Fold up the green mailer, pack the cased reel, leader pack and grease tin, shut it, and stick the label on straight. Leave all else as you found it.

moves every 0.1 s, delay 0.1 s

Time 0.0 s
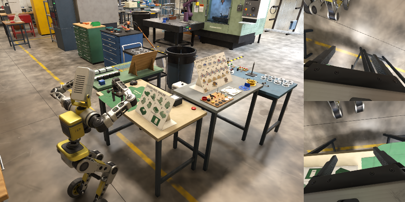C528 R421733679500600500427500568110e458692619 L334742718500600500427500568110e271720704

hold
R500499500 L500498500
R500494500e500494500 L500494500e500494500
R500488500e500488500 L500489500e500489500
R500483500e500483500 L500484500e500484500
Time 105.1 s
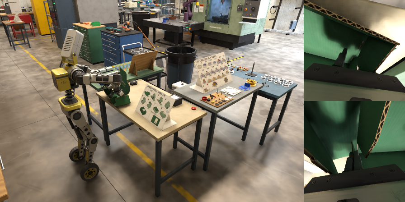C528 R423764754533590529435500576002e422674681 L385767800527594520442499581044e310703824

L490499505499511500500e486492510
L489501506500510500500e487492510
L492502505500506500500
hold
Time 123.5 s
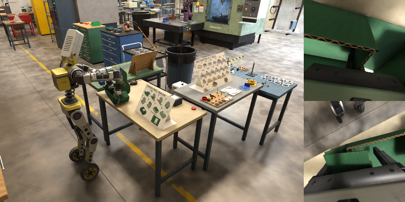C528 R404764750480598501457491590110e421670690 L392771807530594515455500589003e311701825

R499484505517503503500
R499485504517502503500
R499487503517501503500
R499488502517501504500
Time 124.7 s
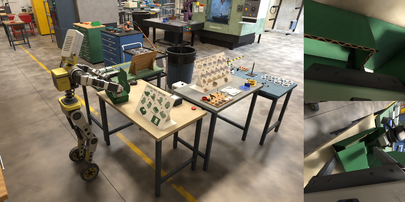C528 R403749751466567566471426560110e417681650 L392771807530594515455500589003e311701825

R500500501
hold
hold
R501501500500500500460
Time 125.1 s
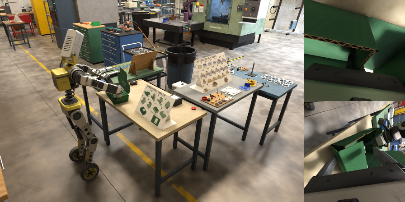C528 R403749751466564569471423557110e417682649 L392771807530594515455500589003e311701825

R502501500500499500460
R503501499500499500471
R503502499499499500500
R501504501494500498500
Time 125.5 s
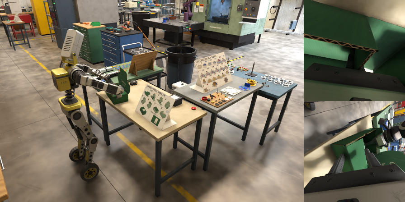C528 R404749751465565568470424557062e417682649 L392771807530594515455500589003e311701825

R499505504488500495500e511479522
R498506505485499494500e512476527
R499507504484500494500e510479528
R499508503484500494500e509480530
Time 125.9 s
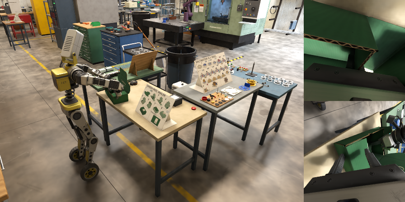C528 R404751752470577556465437569062e420676656 L392771807530594515455500589003e311701825

R499508503485500493500 Le500502500
R500508503485499494500
R500508503484499495500
R500509502484500495500
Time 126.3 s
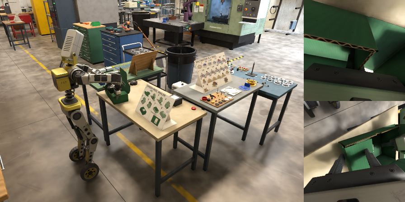C528 R403754753478590537459457581062e422668669 L392771807530594515455500589003e311701825

R500510502484500494500
R500513500484499495500
R501515499483498497500
R501517498482498498500
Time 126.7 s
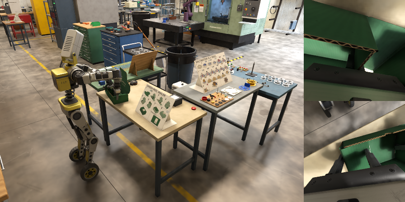C528 R403759753485598514456481588062e422665684 L392771807530594515455500589003e311701825

R501518497482498499500
R504523490487499502500
R507524485493500505500
R506517488497500505500
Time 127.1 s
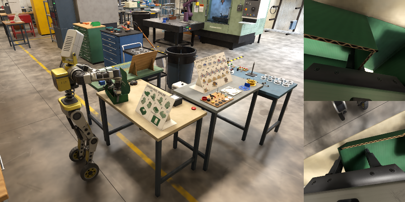C528 R404767750484598492454500589062e419669697 L392771807530594515455500589003e311701825

hold
hold
hold
R501501500500500500460
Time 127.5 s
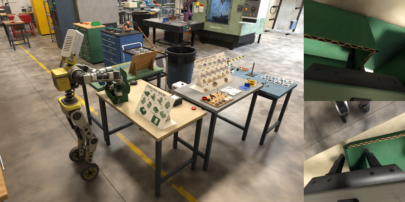C528 R405770748481598490454500589062e420673695 L392771807530594515455500589003e311701825

R501501501500500500460
R501501501500500500460
R501501500500500500470
hold
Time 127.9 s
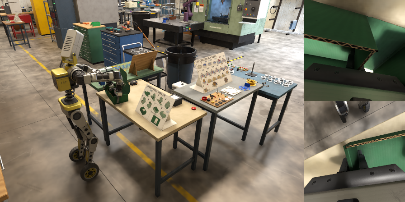C528 R405770749481598491454500589011e420673696 L392771807530594515455500589003e311701825

hold
hold
R500500501500500500500
hold
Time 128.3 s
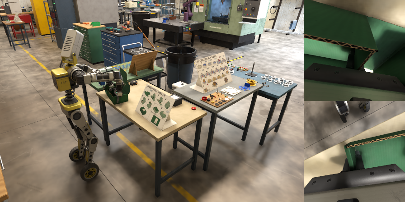C528 R406770748481598490454500589009e420673696 L392771807530594515455500589003e311701825

hold
hold
R500506501500500500507
R500511501
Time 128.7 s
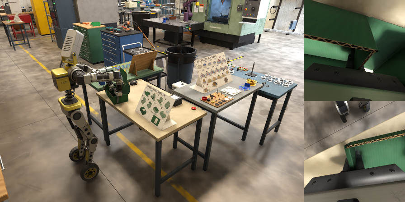C528 R406770748482598490454500589009e420673696 L392771807530594515455500589003e311701825

R500516501500500500507e499516499
R499520500e499520498
R498519499
R497517498498500505507
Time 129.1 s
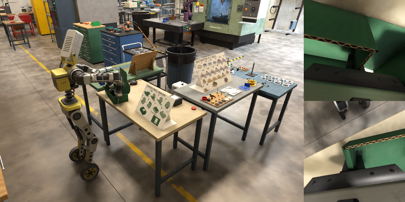C528 R406772749486599492454500589011e420676695 L392771807530594515455500589003e311701825

hold
R497514498
R497506498
R497498498
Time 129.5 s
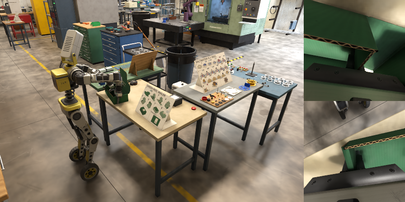C528 R406772749486599493454500589010e420676695 L392771807530594515455500589003e311701825

R497497499
R498498500
R499499500499500501500
R499500501
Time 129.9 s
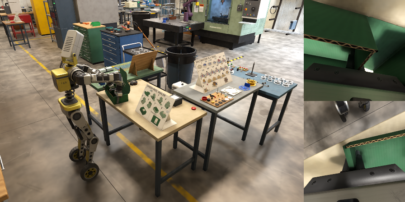C528 R406771748482598491454500589010e420676694 L392771807530594515455500589003e311701825

hold
hold
R499500500500500501520
hold
hold
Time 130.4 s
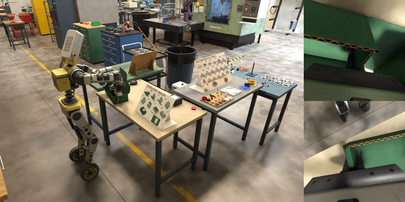C528 R406771748482598491454500589013e420676694 L392771807530594515455500589003e311701825

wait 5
R501501500
hold
hold
R501501500500500500470
hold
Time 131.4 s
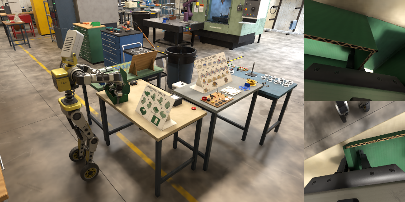C528 R406771748481598491454500589029e420676694 L392771807530594515455500589003e311701825

hold
hold
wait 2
L499506500500500500511
hold
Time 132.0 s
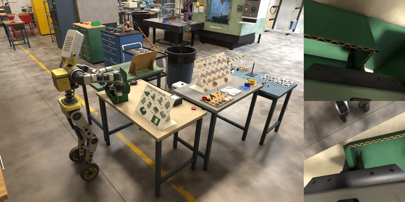C528 R406771748482598491454500589009e420676694 L392771807530594515455500589003e311701825

hold
hold
hold
hold
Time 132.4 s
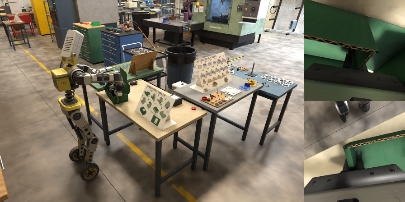C528 R406771748482598491454500589009e420676694 L392771807530594515455500589014e311701825

L498494496
L496475488
L493458484
L489452486e495479510
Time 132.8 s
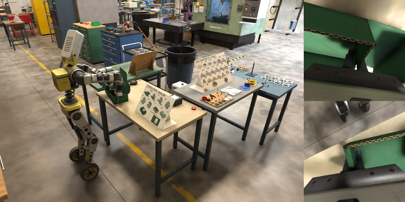C528 R406771748482598491454500589009e420676694 L391764804530594515455500589014e311700826

L485452491499500501500e493477511
L483452494495501503500e491476512
L483458498491501505500
L486467502487500506500
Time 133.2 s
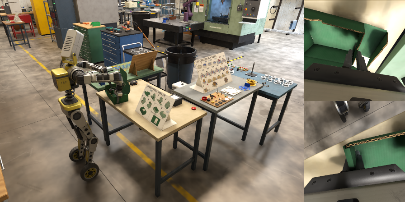C528 R406771748482598491454500589009e420676694 L384744800528595511455503589014e308691831

R504500500500499500500 L490476506484499506500
R511500501500497500500 L495484508482498504500
R517500501500496500500 L499489509482497502500
R518500501500496500500 L500492510482496501500
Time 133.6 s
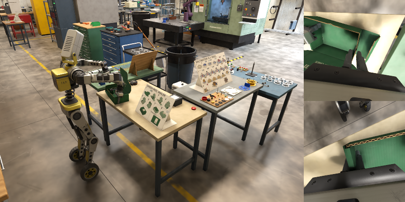C528 R409771749482598490451500587009e420676694 L381734802522597488453521586014e302687834

R518501501500496500500 L500494509486497500500
R518500502500495500500
R514500501500496500500
R507500501
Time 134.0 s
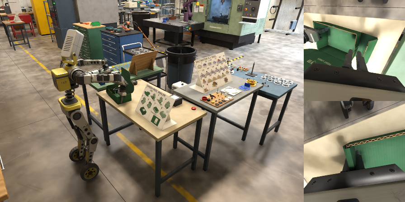C528 R416771749482598489446500584009e420678695 L381732805523594474450534580014e298687835

hold
R500500500
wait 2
L500500500500500500540
L500500500500500500540
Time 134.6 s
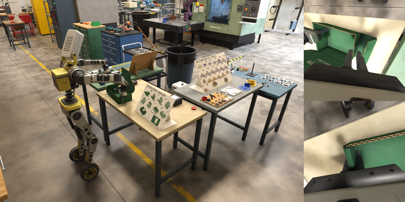C528 R417771749483598489445500584009e419678695 L381732805523594474450534580014e298687835

L500500500500500500540
L500500500500500500540
L500500500500500500540
L500500500500500500521
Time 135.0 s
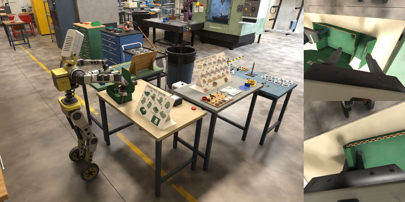C528 R417771749483598489445500584009e420678695 L381732805523594474450534580089e298687835

hold
hold
L496504507496500499500
L489510518489500497500
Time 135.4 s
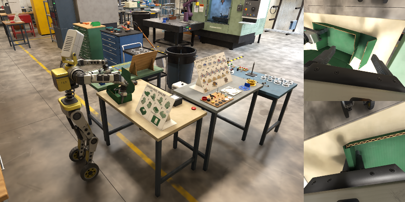C528 R417771749483598489445500584009e419678695 L381732805523594474450534580110e298687835

L485518523484500495500
L487525520483500493500
L492532512483500491500
L497538504484500490500
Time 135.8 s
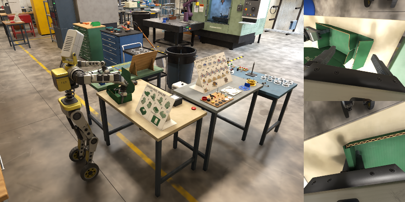C528 R417771749483598489445500584009e420678695 L376739813529585456453553571110e287692835

L503542494486500491500
L511543483490500494500
L514531479494500496500e512518490
L511510483
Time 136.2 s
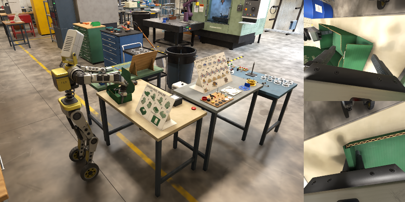C528 R417771749483598489445500584009e420678695 L377756811539570440461571558110e286704830

L507493489
L505486490500500500500
L505485491499500500500
L506485492499500499500
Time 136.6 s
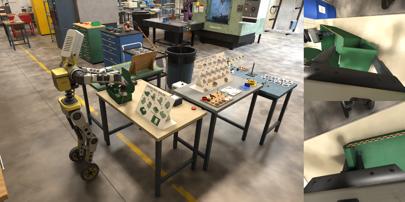C528 R417771749483598489445500584009e420678695 L381757805540568439463573557110e288705830

L507485490499500499500
L509486486498500499500
L510489484498500499500
L510493483498500498500
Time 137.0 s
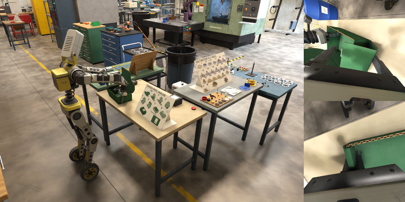C528 R417771749483598489445500584009e420678695 L383751801541567438463575556110e290704830

L508497487498500499500
L504499493
hold
hold
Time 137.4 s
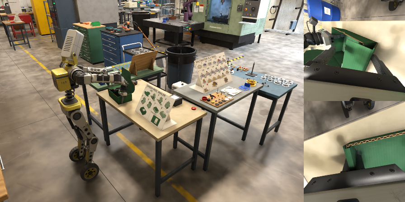C528 R417771749483598489445500584009e420678695 L387749796542565436464576554110e292705829

L500500500499500499460
L500501500499500499460
L500501501500500500469
L500501500501500501500
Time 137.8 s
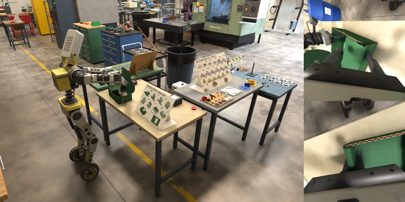C528 R417771749482598489445499584009e420678695 L387749796542564436465577554070e292705829

L501503499505500504500
L502505497510501507500
L502506497513501509500
L502507497514500510500
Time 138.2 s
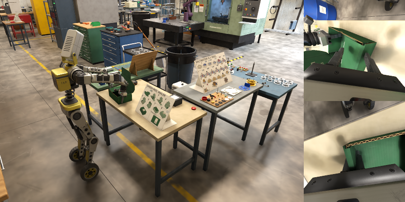C528 R417771749483598489445500584009e420678695 L387750796538571441461570559063e294703830

L502507497514500510500
L502508497513500510500
L502508498513500510500
L501508498513501510500e523490495
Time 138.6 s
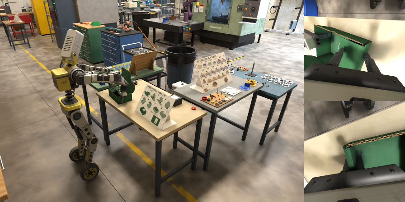C528 R417771749483598489445500584009e420678695 L388753794526586457452550572063e303699829

L501508498513501510500e524489494
L501510498512501510500
L500513500512501512500
L499515502512501513500
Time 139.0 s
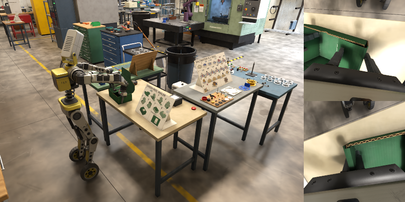C528 R417771749483598489445500584009e420678695 L388756794511596474446528580063e313695827

L499516502512502514500
L497517503510502514500
L494522509505501512500
L491524514499500509500
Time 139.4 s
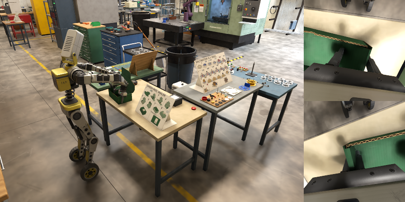C528 R417771749483598489445500584009e419678695 L388763794491599490445504584063e325695820

L493517511
hold
L500500500500500500500
hold
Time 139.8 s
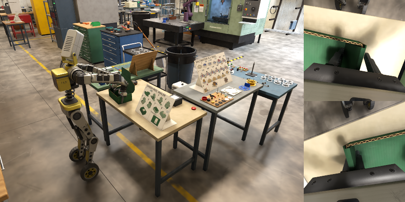C528 R417771749483598489445500584009e419678695 L385770798483598489445500584063e326697817

hold
L500500500500500500460
L500500500500500500460
L500501500500500500460
L500501501500500500466
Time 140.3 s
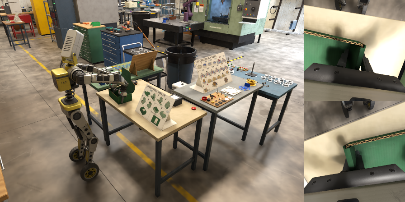C528 R417771749483598489445500584009e419678695 L385770798483598488445500584023e326697817

hold
L500500501
L500500500
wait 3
L500505500500499500507
L500511500
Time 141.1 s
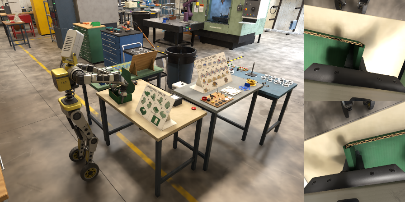C528 R417771749483598489445500584009e420678695 L385770799483598489445500584009e326698817

L500516500
L499520500500500501507
L498519499
hold
